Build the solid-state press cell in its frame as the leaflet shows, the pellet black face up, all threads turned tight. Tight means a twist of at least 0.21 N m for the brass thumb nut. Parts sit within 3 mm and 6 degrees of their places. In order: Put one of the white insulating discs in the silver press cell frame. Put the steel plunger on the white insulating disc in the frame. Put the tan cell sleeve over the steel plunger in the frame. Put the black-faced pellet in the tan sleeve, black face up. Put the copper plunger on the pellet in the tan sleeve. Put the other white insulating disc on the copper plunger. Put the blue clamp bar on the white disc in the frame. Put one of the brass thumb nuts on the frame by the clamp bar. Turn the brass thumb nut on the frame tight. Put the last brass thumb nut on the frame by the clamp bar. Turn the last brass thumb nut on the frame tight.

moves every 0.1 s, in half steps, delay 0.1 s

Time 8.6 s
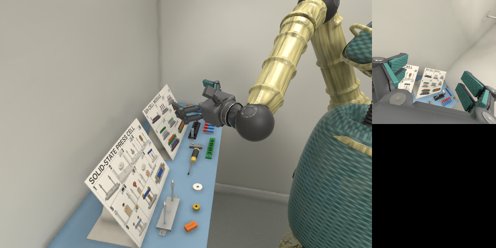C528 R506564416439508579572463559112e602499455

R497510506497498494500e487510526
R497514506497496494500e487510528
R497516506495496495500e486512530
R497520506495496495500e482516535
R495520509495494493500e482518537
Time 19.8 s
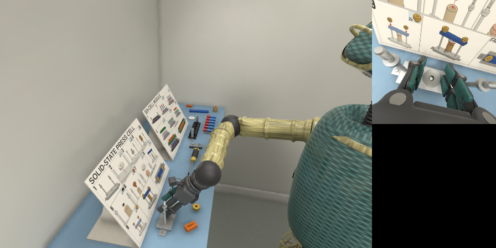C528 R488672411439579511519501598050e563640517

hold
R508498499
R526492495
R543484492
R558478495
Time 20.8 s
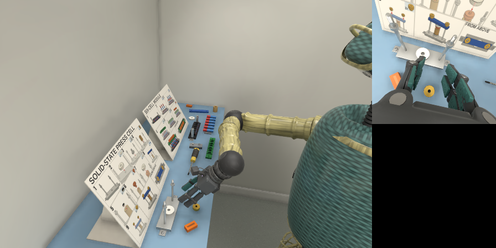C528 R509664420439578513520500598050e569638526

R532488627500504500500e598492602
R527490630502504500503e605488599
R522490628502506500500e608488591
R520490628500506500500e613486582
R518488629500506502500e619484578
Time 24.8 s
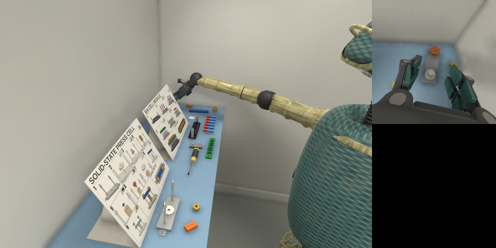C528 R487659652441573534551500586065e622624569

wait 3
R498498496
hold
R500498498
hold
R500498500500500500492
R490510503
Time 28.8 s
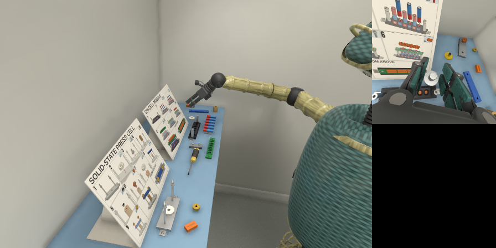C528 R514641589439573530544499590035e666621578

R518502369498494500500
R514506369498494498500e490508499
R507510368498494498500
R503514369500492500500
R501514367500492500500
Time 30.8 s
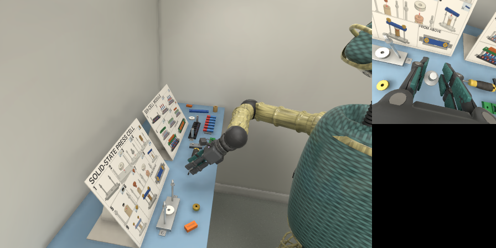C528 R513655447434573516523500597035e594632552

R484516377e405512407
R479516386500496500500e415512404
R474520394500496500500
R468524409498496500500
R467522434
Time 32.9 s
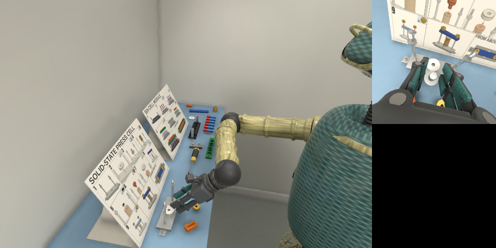C528 R500665408433573513519500598035e563637518

R470498506
R461500509
R459502509
R467504506
R478504503
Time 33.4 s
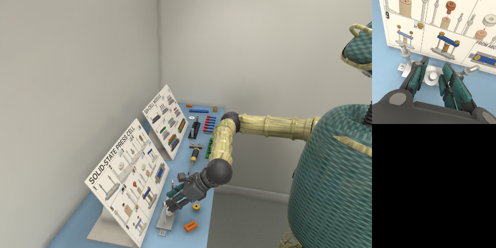C528 R492665410433573513519500598035e563636518

R490506501
R498508500
R500508500
R500508500
R500510500
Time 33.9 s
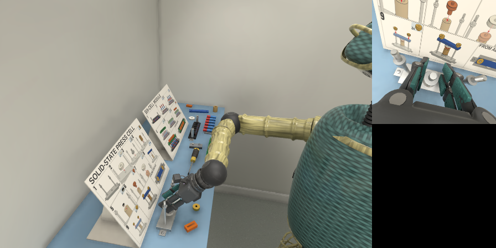C528 R489667411433573513518500598035e563637518

R500508500
R502504500
hold
R500502500
hold
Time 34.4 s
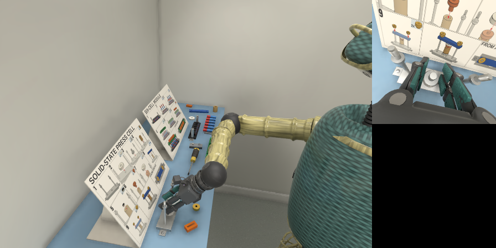C528 R489669411433573513519500598035e563638518

R500502500500500500511
hold
hold
hold
R504498499
R520492497
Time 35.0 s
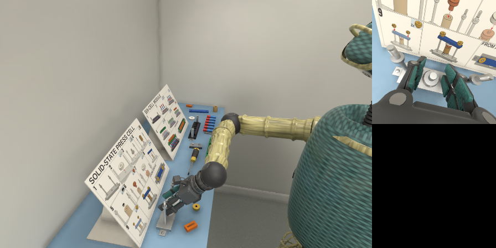C528 R489669411433573513519500598046e563638518

R540484495e502502502
R560476496500502500500e505504507
R569472507
R567472538500504500500
R561474571500506500500
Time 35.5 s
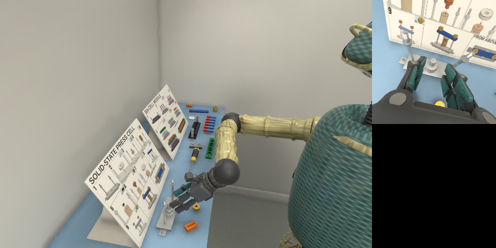C528 R501664411433573513519500598046e564638520

R553480600500506500500
R543484617502506498503
R534488627502506498500e595492599
R531488629500508500500
R529490631500508500500
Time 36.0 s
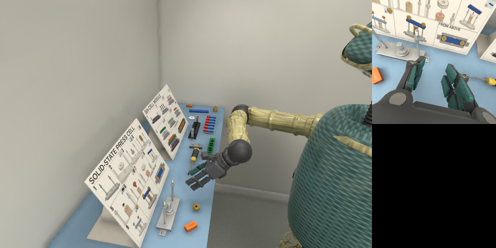C528 R515659437434573516524500597049e583635543

R527490630502508500500
R526492628502510498500e616490574
R526492628500510498503e623492567
R524492628500510500503e624488559
R524492628500510500500e623486549
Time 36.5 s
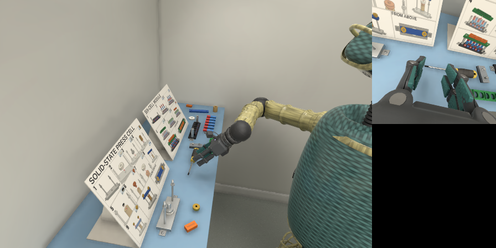C528 R523657473436574521532500595051e616632565

R524494628500508500500e626488540
R526494628502508500500e625484534
R528494627502510500500e620484527
R526494628500510500500e617486519
R526496628500510500503e610484512
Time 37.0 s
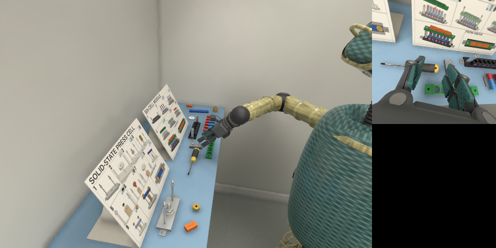C528 R530655508438574527540500592052e651628576

R528498627500510500500e606486507
R528496625500510500500e595484502
R528496625500510500500e589484499
R528498627500510500500e578488494
R530498627500510500500e576492492
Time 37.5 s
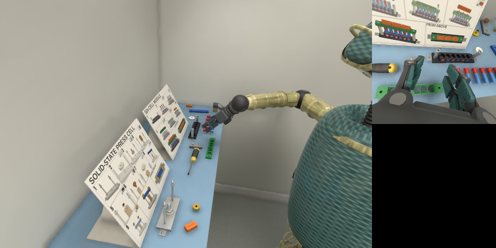C528 R538654543441574532548501588055e679624578

R530500625502510500500
R530502625502510500504
R530502625500510500500
R530500625500508498500e543494492
R530500625502508500500e531502492
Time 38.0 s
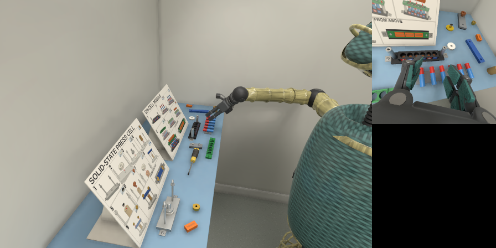C528 R546655579444574537555501583059e697621575

R530502625500508500500
R530504625500508500500
R530504625502508500503
R530506625502508500500e510502497
R530506623500508500500e500502500
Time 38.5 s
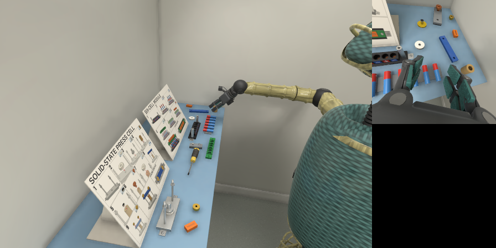C528 R555656614447575540561500579059e704619574

R529508619500506500500e498504500
R526508612502506500500
R519510586
R511508557
R506506530
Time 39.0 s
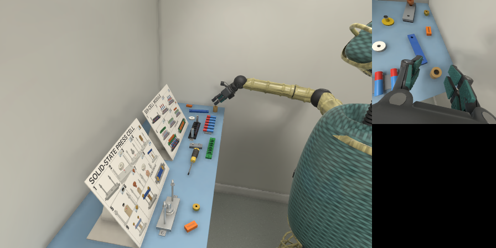C528 R563659645450575543565500576062e702620574

R502504514
hold
R498500498500502500500
hold
R500498498
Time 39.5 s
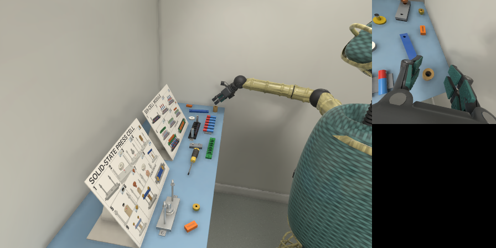C528 R564660650450575543565500576062e701620574

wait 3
R498496496
hold
hold
R500500498
hold
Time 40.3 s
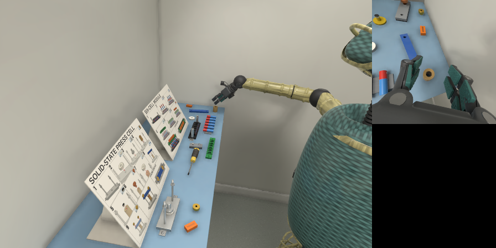C528 R563660649450575543566500575062e701620574

R494508501500500500493
R484522502
R480538503500500500486
R482548504
R488544502e486520502
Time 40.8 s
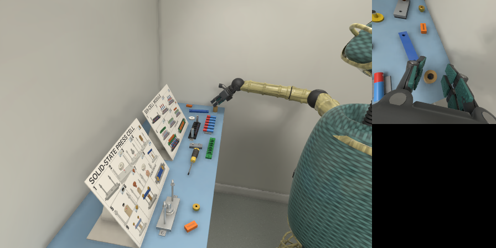C528 R560666650450575543566500575048e699622575

R494532499
R498518498
R500508498
hold
hold
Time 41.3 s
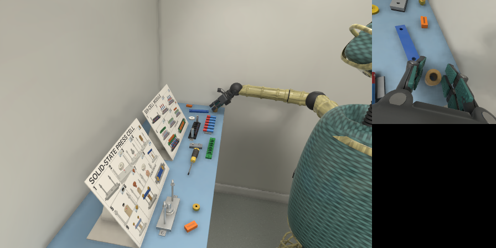C528 R559673650450575543566500575048e697625575

hold
R502500500
R502502500502498500480
R502502500
hold
hold
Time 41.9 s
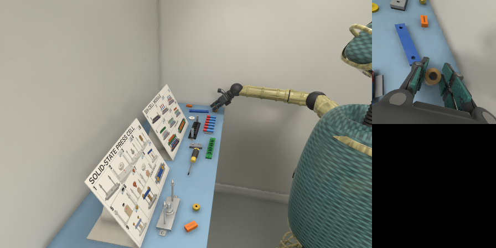C528 R560674651449575543565500576033e697625575

R498494498
R498474496
R498452488500500500493
R493440463500500500504
R485440431500498500500
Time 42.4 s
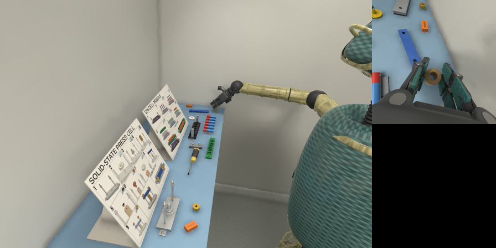C528 R559667649449574544565500576033e698623575

R478450404500496500500e510490499
R473458384500494500500e508494499
R474466374500492500500e504492499
R474470372498492498500e502496500
R471472371498492498500
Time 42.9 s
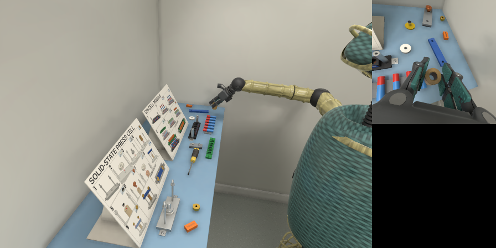C528 R553655620447574542562499579033e701620574

R471476371500492500500
R473480370500492500500
R473482370498492500500e472500506
R473484368498490498500e465508507
R473488366500490498500
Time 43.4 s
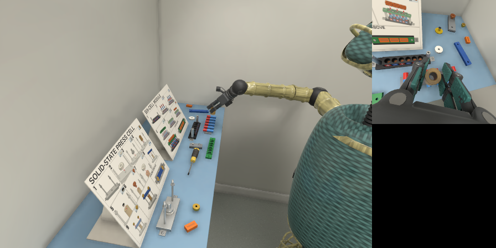C528 R546649586445574538556500583033e698619575

R475490366500490500500
R475492366498490500500
R475494368498490500500e440504508
R475498370500490498500e428508507
R475502368500490498500e424510508
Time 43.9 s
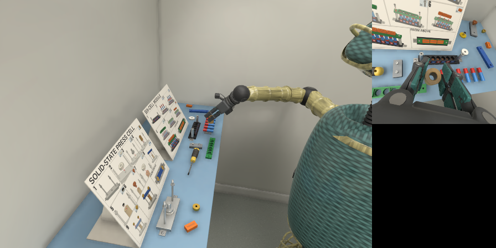C528 R540646550442574533548500588033e684619577

R477500368500490500500e416512503
R477502368500490500500
R475504370498490500500
R473506370498490500500e392510490
R473506370500490500500e381512483
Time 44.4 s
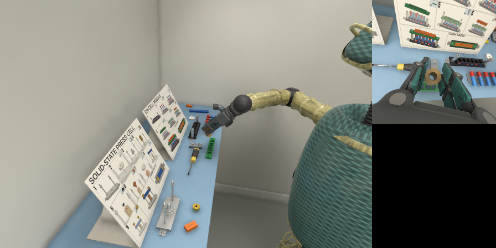C528 R533647514439574527540500592033e660621578

R473504370500490498500e374508476
R471504371500490498500e371506468
R469504371500490500500e367504456
R469506371500490500500e371506452
R470504373498492500500e369504438
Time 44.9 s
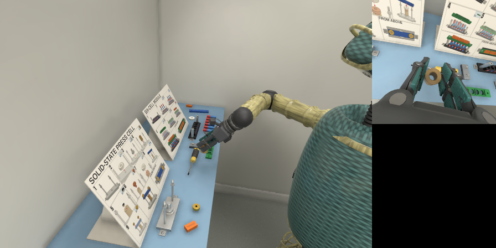C528 R525648479437575522532499595033e625624570

R467506371498492500500e372506432
R465506371500492500500e376506425
R466506373500492500500e380502414
R464506374500492500500e388504409
R462506374498492500500
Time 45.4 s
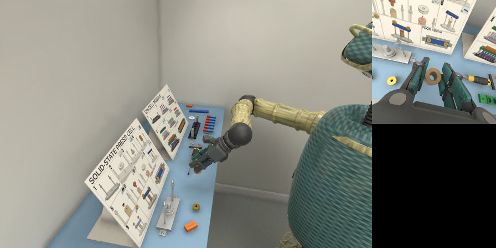C528 R516650444436575517525499597033e590624550

R458510378498492500500
R457512386
R455514403500494502500e435508416
R456514423
R466514452498496500500
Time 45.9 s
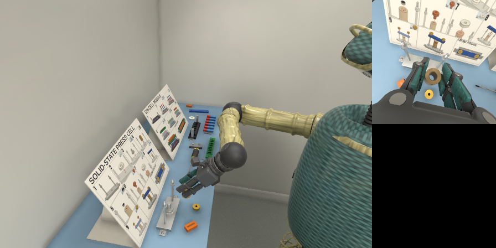C528 R504653413435575514519499598033e565625524

R475510479
R483506496
R492504501
hold
hold
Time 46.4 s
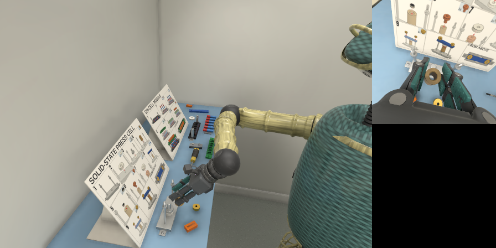C528 R499656409435575512518500598033e561627518

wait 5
R500500502
hold
hold
hold
R486500502
R472500506
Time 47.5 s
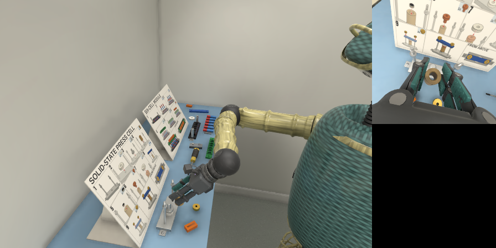C528 R499656409435575512518500598033e561627519

R465502507
R465502507
R472504506
R480506505
R490508501
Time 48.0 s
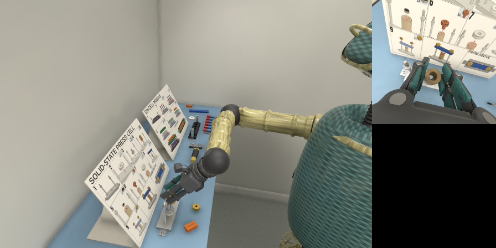C528 R490656411435575512518500598033e561626518

R498508498
R502508500
R502508500
R500510500
R500510500
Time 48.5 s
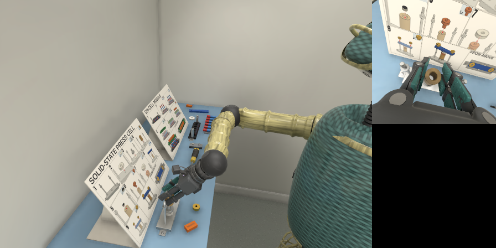C528 R489659411435575512518500598033e561627518

hold
hold
hold
R500508500
R500516500
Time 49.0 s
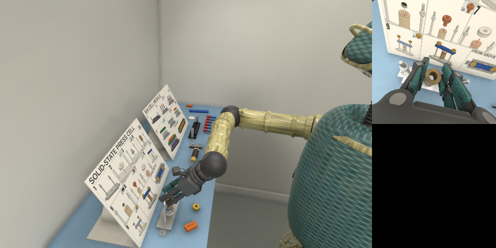C528 R489660411435575512518500598033e561628518

R498518500
R500516500
R500514500
R500510500
hold
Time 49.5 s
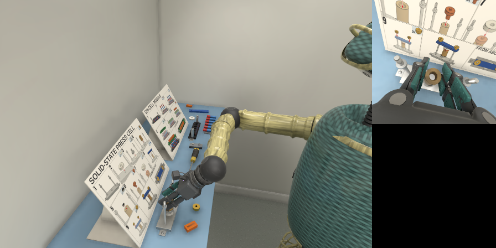C528 R489665411435575512518500598033e562630518

hold
R500502500500500500512
hold
hold
hold
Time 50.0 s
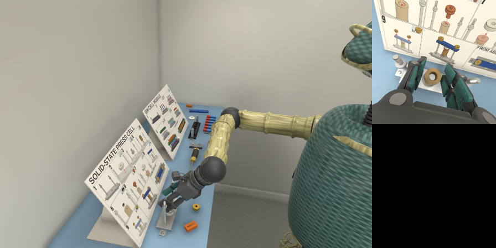C528 R489665411435575512518500598045e562630518

R510494497
R528488494
R546482494
R558476497e502496504
R564474512500502500500e510494515
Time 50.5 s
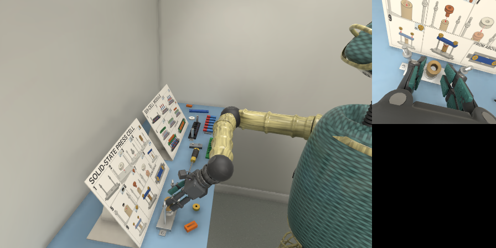C528 R496662410434575512518500598045e562629519

R565472536e525492535
R561470567500504500500e544490563
R551472598e567488586
R541476618502504500503e583486596
R532478627502506500500e596488601
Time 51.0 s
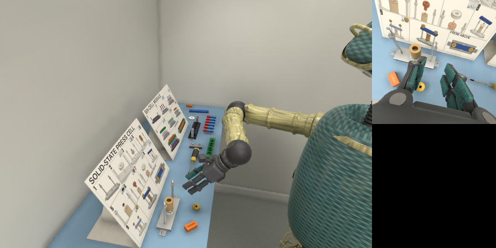C528 R512654427434574513520500598045e572627533

R524478628500506500500
R518478629500506500500
R514480629502506498500
R512480627502506500500e612488570
R510480626500506500503e617494566
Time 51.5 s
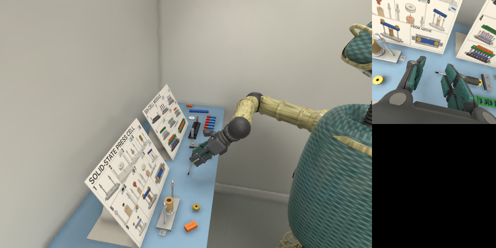C528 R518649462435574517525500597048e601623558

R508478628500506500503e616490556
R504478628502506500500e609486545
R504480627502506500500e606488539
R502480627500508500500e603488533
R502478629500508502500e598490526
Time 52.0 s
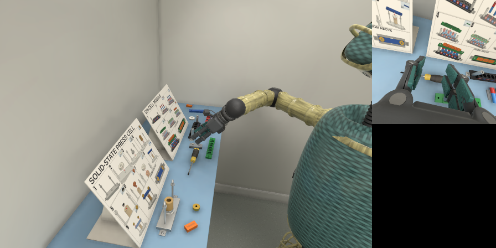C528 R520643497436574521531500595051e632620573

R500478627500506502500e589490519
R500482625500506500503e576492512
R498480627502508500500e570492511
R496480628502508502500
R494482628500506502500
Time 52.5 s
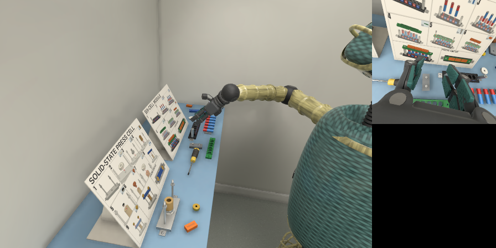C528 R520638532438574525537500593054e656618578

R492484628500506500500
R490486626502506500500e533498502
R488488627502508502503e524502501
R486492627500508502500e514502500
R484494625500506500500e502502500
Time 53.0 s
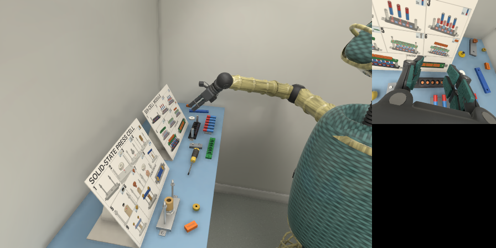C528 R517634568439574529542500591057e667616578

R477498624502506500500
R471504623502506502500
R463512622502506502500
R456520616502506502500e455508498
R445532608502506502503e437520494
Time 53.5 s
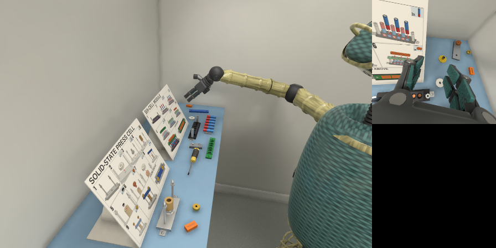C528 R510635603440574531547500588057e663616578

R434546597
R426558582502504500500
R425572562502506500500
R435566543
R453556524e448526486
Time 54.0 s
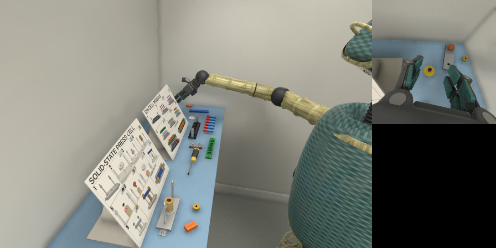C528 R493650627441574534550500587060e643620575

R473538511502502502500e469522492
R486522502e485512496
R494508499e494502499
Re498508498
R498502498500500500500
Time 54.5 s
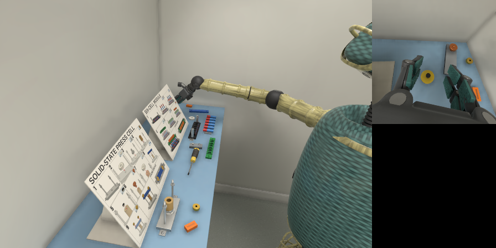C528 R488658630441573535551500586060e636624573

hold
hold
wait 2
R499496496
hold
hold
